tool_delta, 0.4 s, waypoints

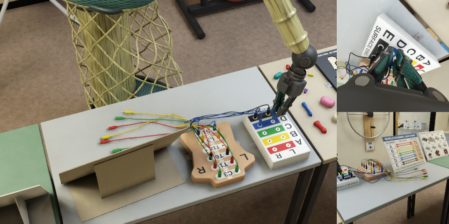R 376 1367 1228, -28 94 -22, 63 0 -78, 11. Camera 1464, -2 74 67, 100 2 0

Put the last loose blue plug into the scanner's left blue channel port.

R503500510499500500489
